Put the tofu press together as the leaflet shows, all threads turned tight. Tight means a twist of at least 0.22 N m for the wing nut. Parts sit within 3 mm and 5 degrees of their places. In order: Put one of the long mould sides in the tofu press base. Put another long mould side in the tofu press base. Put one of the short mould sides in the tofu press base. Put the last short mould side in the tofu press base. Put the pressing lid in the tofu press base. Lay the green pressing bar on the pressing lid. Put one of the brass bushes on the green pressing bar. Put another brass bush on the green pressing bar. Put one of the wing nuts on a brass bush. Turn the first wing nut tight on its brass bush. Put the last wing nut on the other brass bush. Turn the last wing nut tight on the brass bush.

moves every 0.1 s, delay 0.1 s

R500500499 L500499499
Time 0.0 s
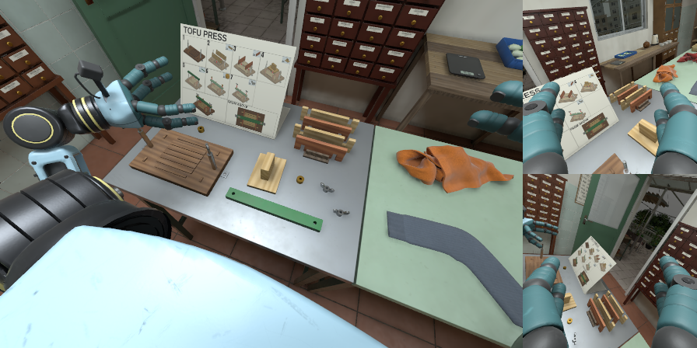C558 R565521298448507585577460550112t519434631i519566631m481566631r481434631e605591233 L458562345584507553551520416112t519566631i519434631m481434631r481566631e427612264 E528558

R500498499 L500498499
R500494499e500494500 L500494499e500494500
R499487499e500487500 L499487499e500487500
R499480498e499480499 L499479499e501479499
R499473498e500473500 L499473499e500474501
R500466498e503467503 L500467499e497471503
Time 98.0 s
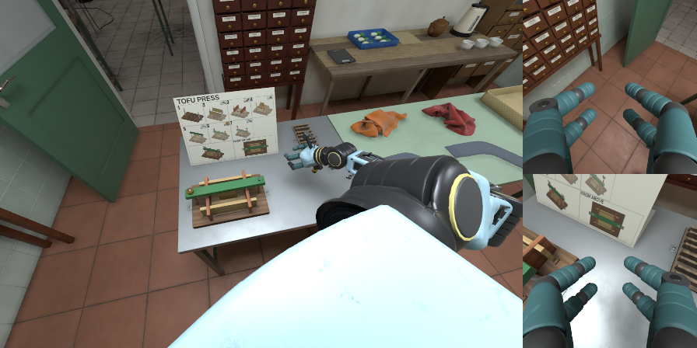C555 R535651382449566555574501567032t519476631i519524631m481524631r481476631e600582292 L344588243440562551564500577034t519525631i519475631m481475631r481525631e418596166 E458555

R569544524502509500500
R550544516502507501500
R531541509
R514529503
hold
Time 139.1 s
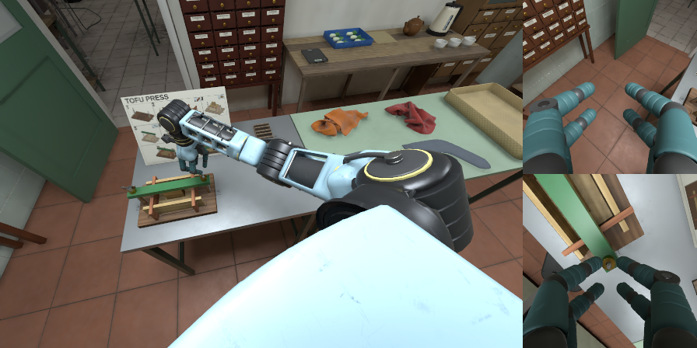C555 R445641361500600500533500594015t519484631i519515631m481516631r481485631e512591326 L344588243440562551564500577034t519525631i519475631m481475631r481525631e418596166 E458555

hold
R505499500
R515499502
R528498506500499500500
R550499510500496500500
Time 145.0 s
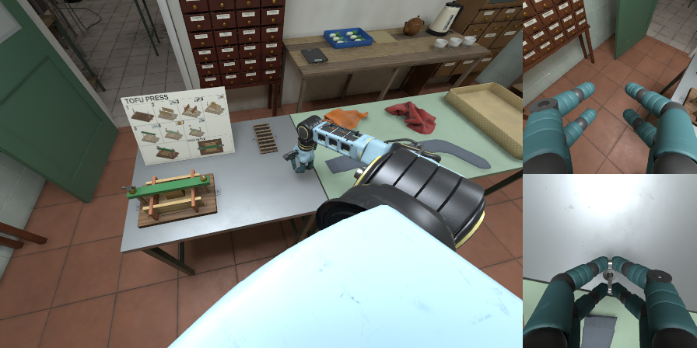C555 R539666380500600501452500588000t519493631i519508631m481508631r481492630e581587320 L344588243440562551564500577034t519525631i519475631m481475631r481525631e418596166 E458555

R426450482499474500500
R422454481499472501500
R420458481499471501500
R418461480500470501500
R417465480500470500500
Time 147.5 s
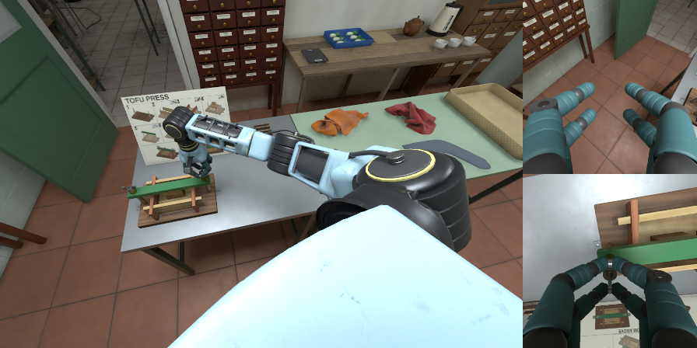C555 R447645359500600500400500492000t519493631i519508631m481508631r481492630e518589330 L344588243440562551564500577034t519525631i519475631m481475631r481525631e419596165 E458555

R502507500
R502507500
R502507500
R501507499
hold
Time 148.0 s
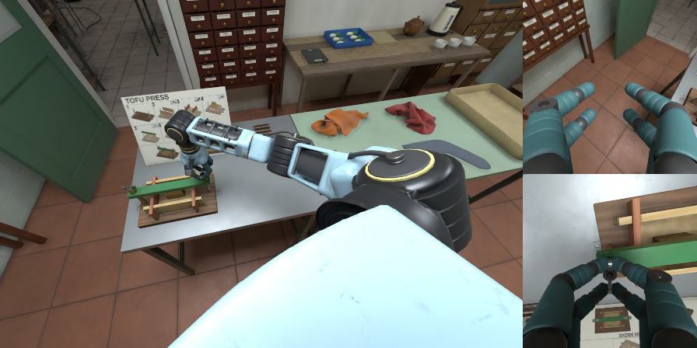C555 R447648359500600500400500492000t519493631i519508631m481508631r481492630e518589330 L344588243440562551564500577034t519525631i519475631m481475631r481525631e419596165 E458555

hold
hold
hold
R501502499500521500500
R501502499500542500500
R501501498500558500500
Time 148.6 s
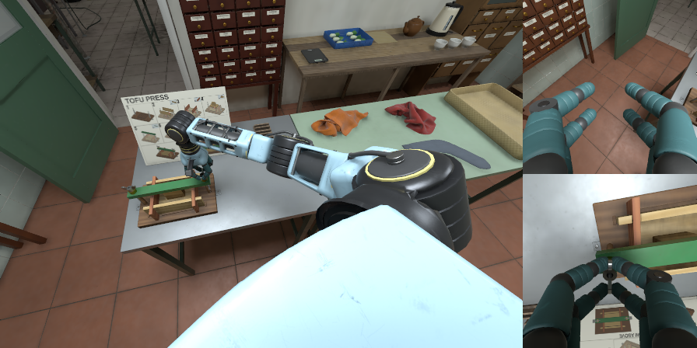C555 R447648360500600500400500496000t519493631i519508631m481508631r481492630e517590329 L344588243440562551564500577034t519525631i519475631m481475631r481525631e418596165 E458555

R501501498500565500500
R501501498500567500500
R501501499500568500500
R501501498500568500500
R501501498500568501500
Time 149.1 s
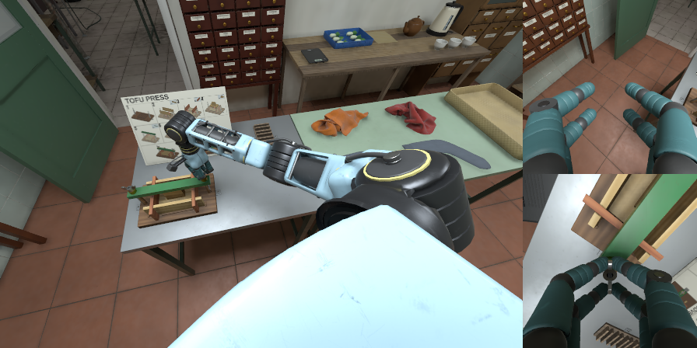C555 R447648359500600500431500572000t519493631i519508631m481508631r481492630e516592326 L344588243440562551564500577034t519525631i519475631m481475631r481525631e418596165 E458555

R501502498500568500500e495506491
R501502498500569500500
R501501498500569500500
R501501498500569500500
R501501499500568500500
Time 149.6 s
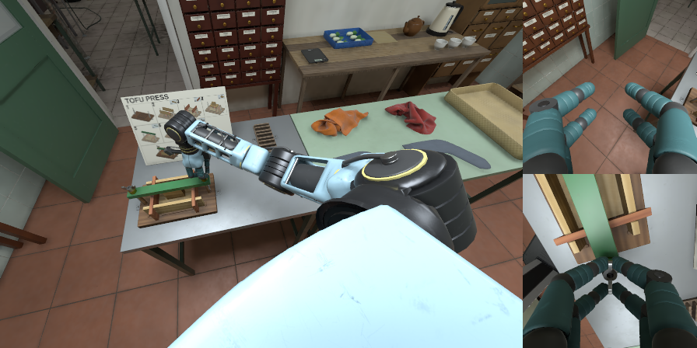C555 R447648360500600500518500598000t519493631i519508631m481508631r481492630e514595322 L344588243440562551564500577034t519525631i519475631m481475631r481525631e418596165 E458555

R501502498500565500500
R501501498500547500500
R502501498500528500500
hold
hold
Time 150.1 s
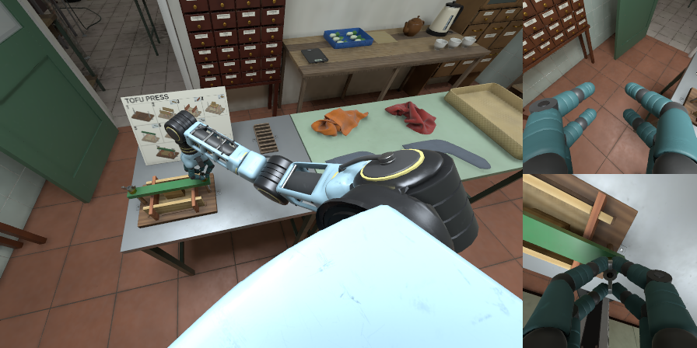C555 R447648360500600500580500559000t519493631i519508631m481508631r481492630e511597318 L344588243440562551564500577034t519525631i519475631m481475631r481525631e418596166 E458555

hold
R501501498500500500500
Rt500505498i500491496m500492497r500507497
Rt500499500i500499500m500499500r500499500
R501500499t500498500i500502500m500502500r500498500
Rt500496500i500504500m500504500r500496500
R502493499t500489500i500510499m500510499r500489500
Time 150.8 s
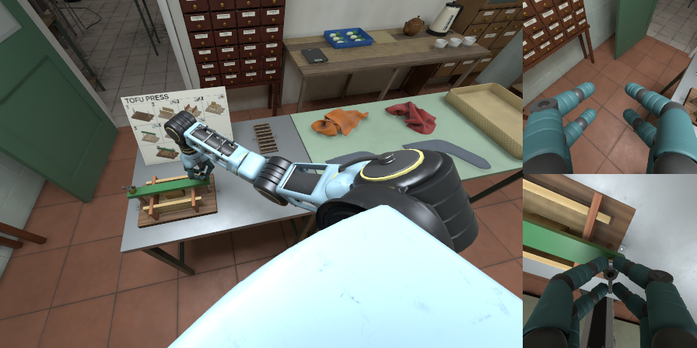C555 R447648359500600500582500557004t519491631i519511632m481510631r481490630e511597318 L344588243440562551564500577034t519525631i519475631m481475631r481525631e418596165 E458555

R502482499t500479500i500523499m500523499r500479501
R503474499502495502500i500519500m500519500r500482501
R503472497507485506500i500512500m500512500r500488500
R505477494511471511500i500503500e531515502
R506484491515458517500e548520501
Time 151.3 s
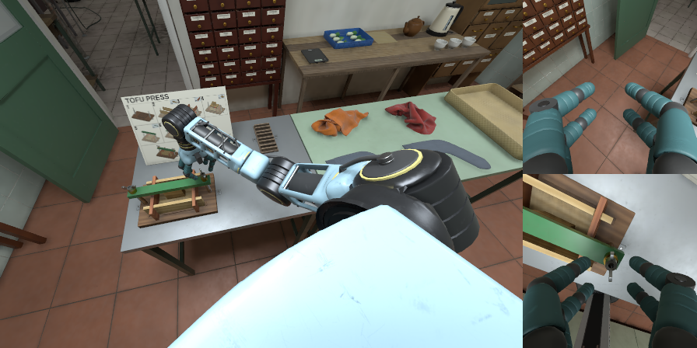C555 R447641359496600504577500564044t519470631i519531631m481530631r481471631e513598318 L344588243440562551564500577034t519525631i519475631m481475631r481525631e419596165 E458555

R507492489515449522500
R508499488513445526500
R508504488510449526500
R508508488506458523500
R506508491503471517500
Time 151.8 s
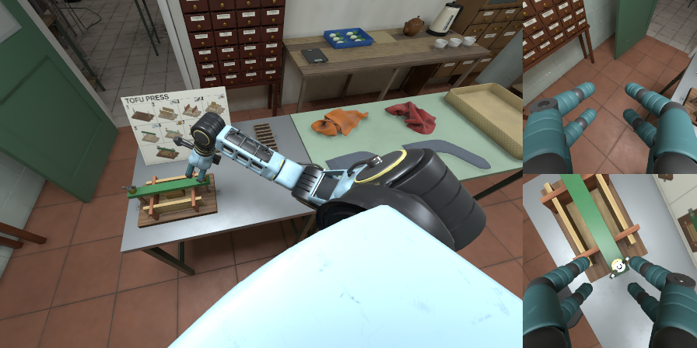C555 R448639355461592508520501598045t519469631i519530631m481531631r481470631e534606318 L344588243440562551564500577034t519525631i519475631m481475631r481525631e418596166 E458555

hold
hold
hold
R502500499500499501500
hold
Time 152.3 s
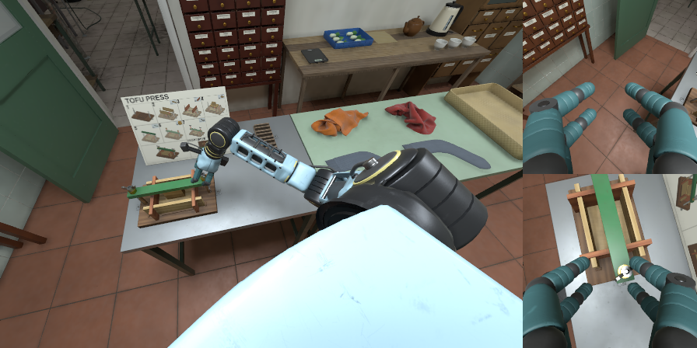C555 R449640353450587501501500600045t519469631i519530631m481531631r481470631e542607316 L344588243440562551564500577034t519525631i519475631m481475631r481525631e418596166 E458555

hold
R502505498
R502510497
R502515497
R501515496
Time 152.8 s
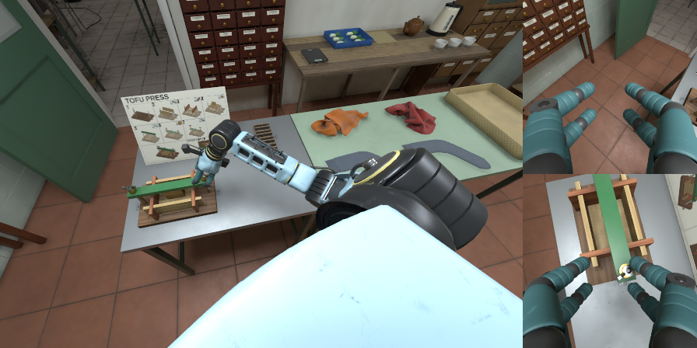C555 R449642353450586500501500600045t519469631i519530631m481531631r481470631e543607316 L344588243440562551564500577034t519525631i519475631m481475631r481525631e418596166 E458555

R499511490
R495506483
R488502481
R481500484
R476500493
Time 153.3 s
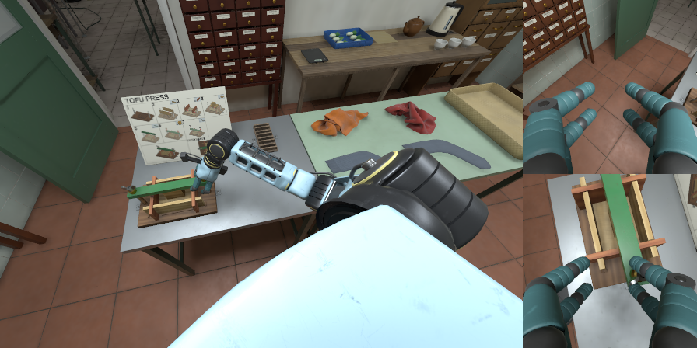C555 R447646348450586500501500600045t519469631i519530631m481532631r481470631e543609313 L344588243440562551564500577034t519525631i519475631m481475631r481525631e418596166 E458555

R474500502m500497500
R477499514
R484499521
R496499526
R507500527
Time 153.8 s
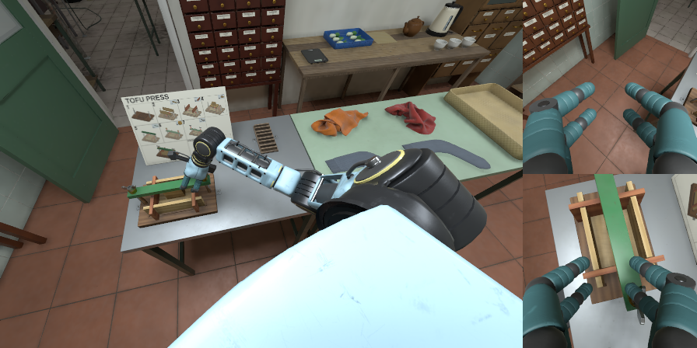C555 R438646351450587500501500600045t519469631i519530631m481526631r481470631e534607315 L344588243440562551564500577034t519525631i519475631m481475631r481525631e418596166 E458555

R517500523m500505501
R525501516m500507501
R528501505m500508501
R529501494m500507501
R523500483
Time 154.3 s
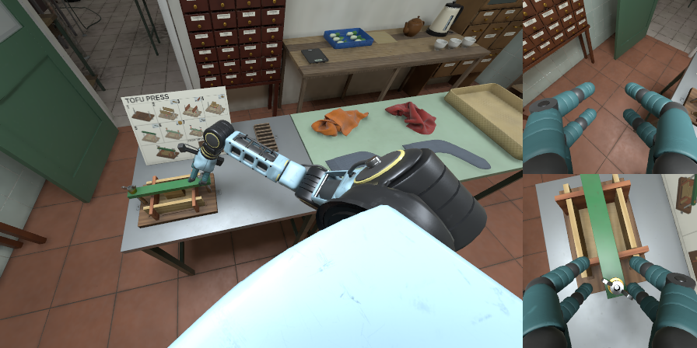C555 R444646357450586500501500600045t519469631i519530631m481530631r481470631e537606317 L344588243440562551564500577034t519525631i519475631m481475631r481525631e419596166 E458555

R515499476
R504499473
R494500474m500497499
R484500479m500494499
R477500487m500492499
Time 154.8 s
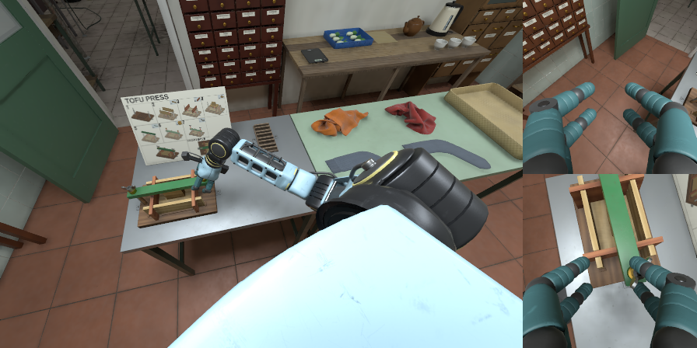C555 R448646349450586501501500600045t519469631i519530631m481538632r481470631e543609313 L344588243440562551564500577034t519525631i519475631m481475631r481525631e418596166 E458555

R474500498m500491499
R474499508500499500500m500491499
R480499518m500494499
R489499524
R501500527m500501500
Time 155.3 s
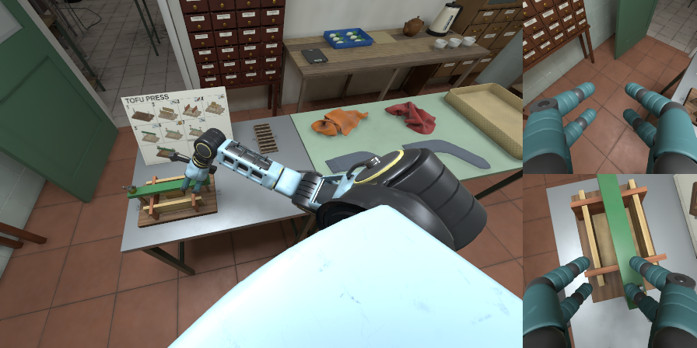C555 R439646350450587500500500600045t519469631i519530631m481525630r481470631e534608314 L344588243440562551564500577034t519525631i519475631m481475631r481525631e418596166 E458555

R512500526m500505501
R522500519m500508502
R527501511m500511502
R529501499m500511502
R527501489m500509501
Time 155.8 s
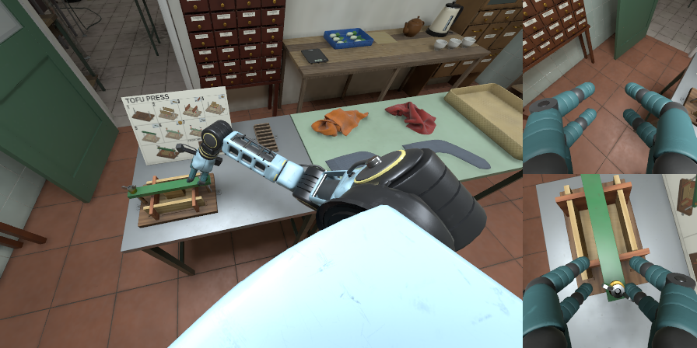C555 R444646358450587500500500600045t519469631i519530631m481529631r481470631e536606317 L344588243440562551564500577034t519525631i519475631m481475631r481525631e419596166 E458555

R519500479
R510500473
R498500473m500498500e505504493
R488500476m500495500
R480500484m500493500
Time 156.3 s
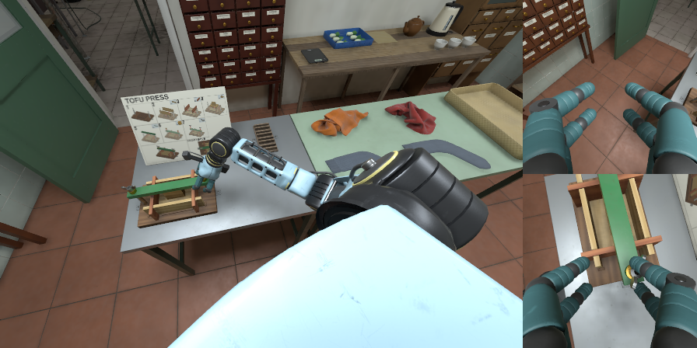C555 R448647349450587501500500600045t519469631i519530631m481538632r481470631e543609313 L344588243440562551564500577034t519525631i519475631m481475631r481525631e418596166 E458555

R475499492m500492500
R474499503m500491499
R476499513m500493499
R485500522m500496500
R495499527
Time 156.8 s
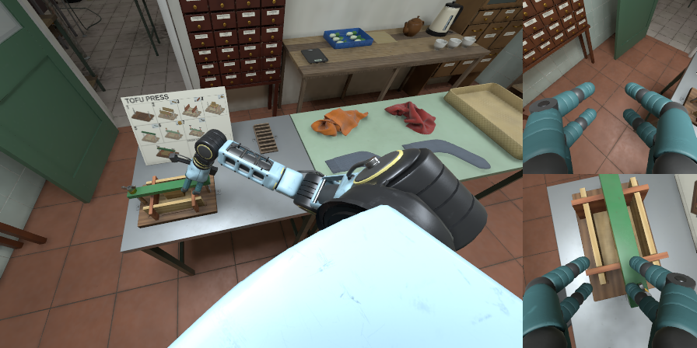C555 R439647349450587500500500600045t519469631i519530631m481526630r481470631e535608314 L344588243440562551564500577034t519525631i519475631m481475631r481525631e418596166 E458555

R507500527m500503501
R517500523m500506501
R525501514m500509501
R529501505m500510501
R529501493m500509501
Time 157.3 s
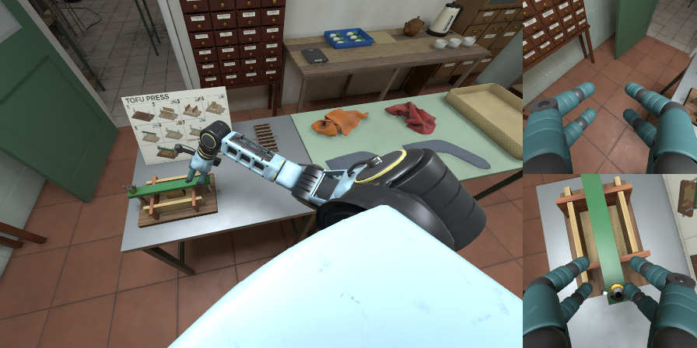C555 R443647358450587500500500600045t519469631i519530631m481527631r481470631e535606318 L344588243440562551564500577034t519525631i519475631m481475631r481525631e419596166 E458555

R524500483m500506500
R514500476m500503500
R504500472
R492500474m500497500
R483500479m500494500
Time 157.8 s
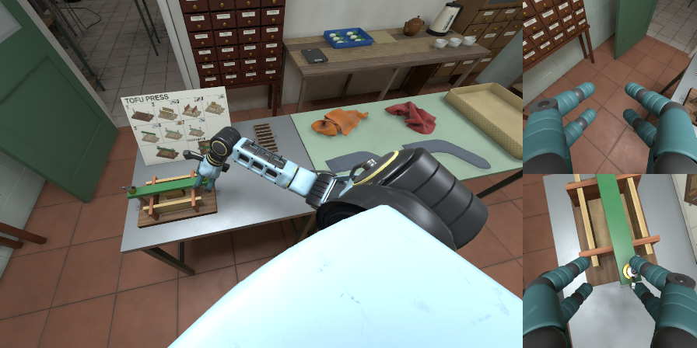C555 R449647350450587501500500600045t519469631i519530631m481538631r481470631e543608314 L344588243440562551564500577034t519525631i519475631m481475631r481525631e418596166 E458555

R476499489m500492499
R473499498m500491499
R475500509m500491499
R481499518m500495500
R492499524
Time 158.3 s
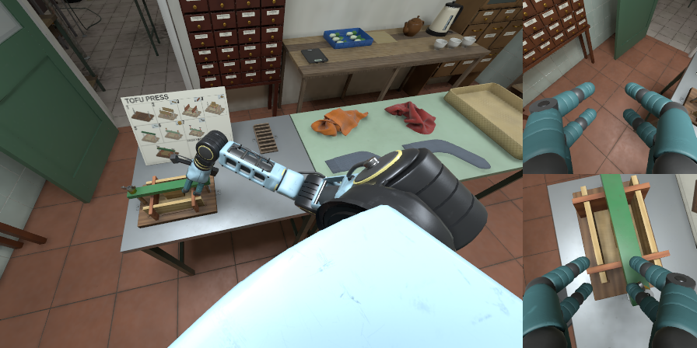C555 R440647348450587500501500600045t519469631i519530631m481527630r481470631e536608314 L344588243440562551564500577034t519525631i519475631m481475631r481525631e418596166 E458555

R501499526m500502501
R506500520m500505501
Rm500508501
Rm500510501
Rm500511502
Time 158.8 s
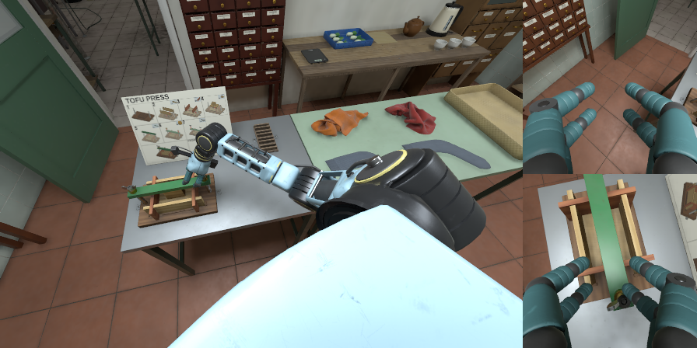C555 R439647356450587500500500600045t519469631i519530631m481524630r481470631e533606317 L344588243440562551564500577034t519525631i519475631m481475631r481525631e418596166 E458555

R502500501m500509501
Rm500508501
hold
R502496500t500505500i500495500m500497500r500505500
R502487500
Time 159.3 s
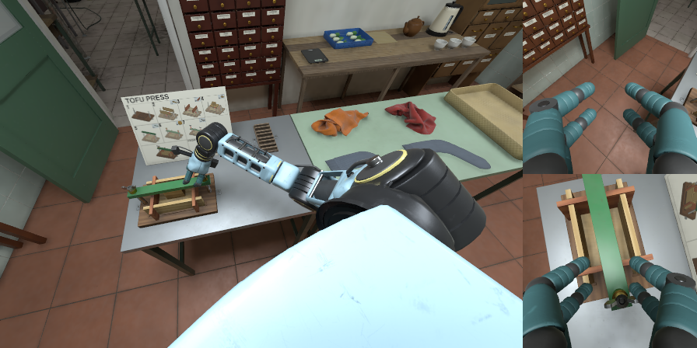C555 R439647356450587500500500600045t519469631i519530631m481533631r481470631e533606317 L344588243440562551564500577034t519525631i519475631m481475631r481525631e419596166 E458555

R502477500500496499500m500495500
R502474501500485496500t500502500m500495500
R503477502501471493500t500503499i500495499m500495499r500505499
R504483504503457489500t500501500i500499500m500498500r500501500
R505489505505446488500m500498500
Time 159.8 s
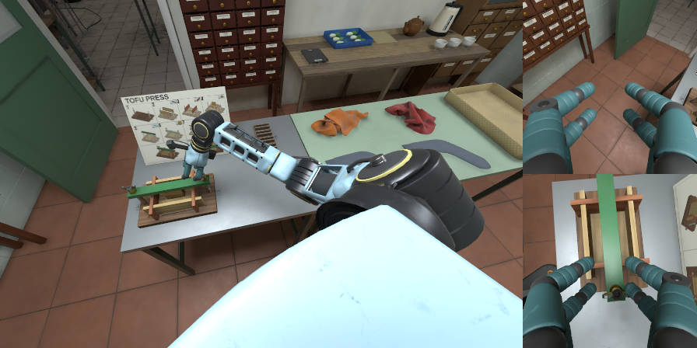C555 R440639356455589492482499598033t519475631i519524631m481526631r481476631e531603321 L344588243440562551564500577034t519525631i519475631m481475631r481525631e418596166 E458555

R505493505507440487500
R506495504509438488500
R506497503511437489500
R507499502513437491500
R508502503515436494500
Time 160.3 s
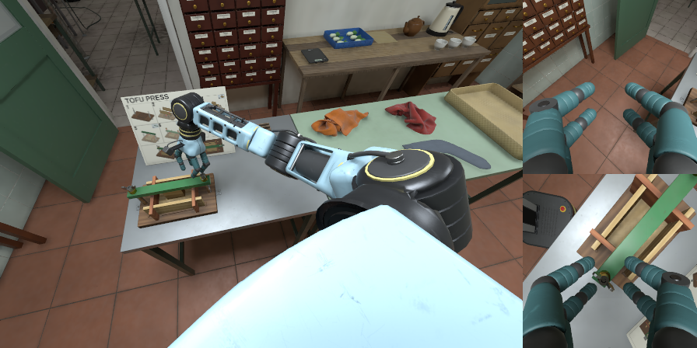C555 R442638357485596478415499553033t519475631i519525631m481525631r481475631e518589330 L344588243440562551564500577034t519525631i519475631m481475631r481525631e419596165 E458555

R509504503515437497500
R510506503515439499500
R510508504514444501500
R510510503511453502500
R510511503508465502500
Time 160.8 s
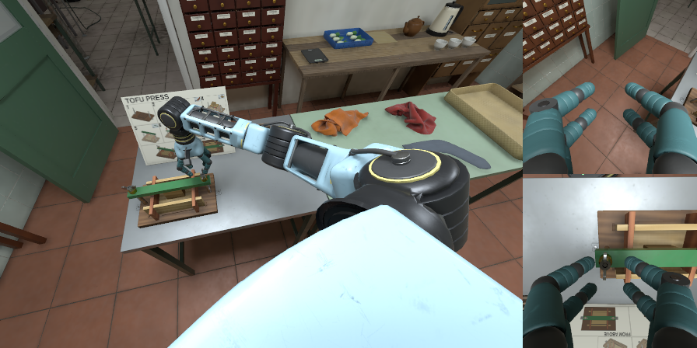C555 R446640359501600494404499472033t519475631i519525631m481525631r481475631e515585332 L344588243440562551564500577034t519525631i519475631m481475631r481525631e419596165 E458555

R507508501505479502500
hold
R502501500
hold
hold
